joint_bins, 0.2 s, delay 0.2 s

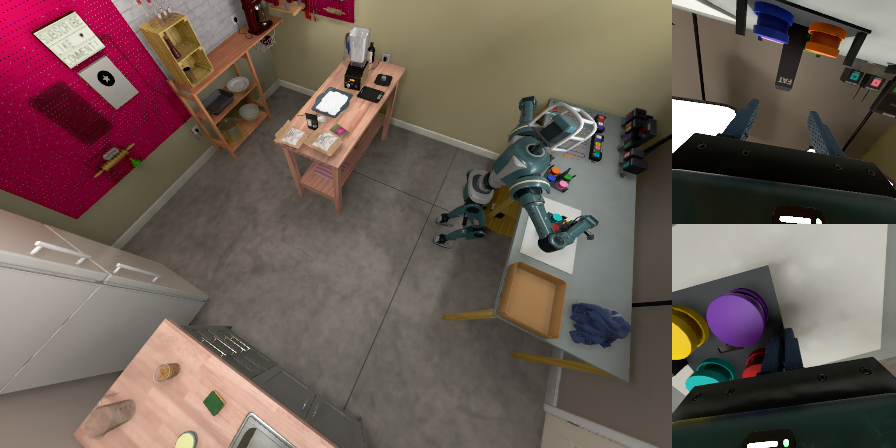R joints 86 75 -92 121 -94 86 -114, 370 -325 84, 0 -1 -100, -35 -94 1, 4. L joints -31 95 -32 136 92 57 144, 359 265 118, 91 -40 0, 40 91 -2, 68. Torso joints 399. Base. Camera -783 -1209 1476, -15 39 -91, 96 28 -4

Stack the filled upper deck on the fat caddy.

130 105 132 126 133 134 151 0 128 128 128 128 128 128 128 157 128 128 128 128
